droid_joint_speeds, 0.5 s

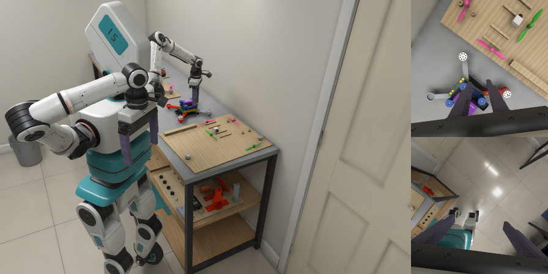R joints 155 42 -113 106 -39 102 -121, 318 -193 403, 0 0 -100, 0 -100 0, 128. L joints 40 134 -94 87 -47 56 -49, 23 712 109, 0 0 -100, 23 -97 0, 38. Torso joints 396. Base. Camera 881 -875 1020, -37 75 -54, 89 46 3

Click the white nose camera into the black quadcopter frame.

[0.00, 0.00, 0.00, 0.00, 0.00, 0.00, 0.00, 0.00, -0.27, -0.02, 0.12, 0.16, 0.15, -0.18, 0.81, 0.70, 0.000, 0.000, 0.000, 0.000]
